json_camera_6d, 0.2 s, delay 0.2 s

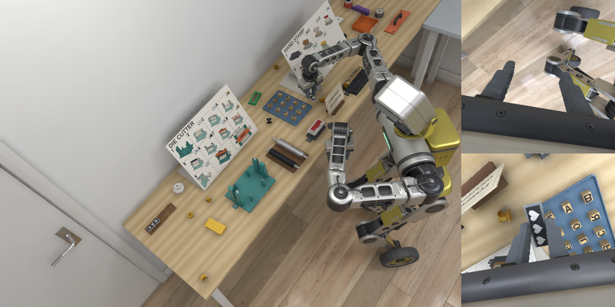R 388 -285 1842, 19 53 83, -84 52 -14, 22. L 468 18 1662, 18 53 83, 98 -13 -13, 64. Base. Camera 1576, -18 -53 -83
{"right": {"position": [0.388, -0.285, 1.842], "rotation": [0.508, 0.669, -0.543, -0.841, 0.522, -0.143], "gripper": 0.022}, "left": {"position": [0.468, 0.018, 1.662], "rotation": [-0.038, -0.838, 0.544, 0.982, -0.131, -0.133], "gripper": 0.064}, "base": [0.000, 0.000, 0.000]}

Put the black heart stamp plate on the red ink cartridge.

{"right": {"position": [0.384, -0.244, 1.831], "rotation": [0.872, 0.300, -0.388, -0.453, 0.795, -0.404], "gripper": 0.018}, "left": {"position": [0.468, 0.018, 1.662], "rotation": [-0.038, -0.838, 0.544, 0.982, -0.131, -0.133], "gripper": 0.064}, "base": [0.000, 0.000, 0.000]}
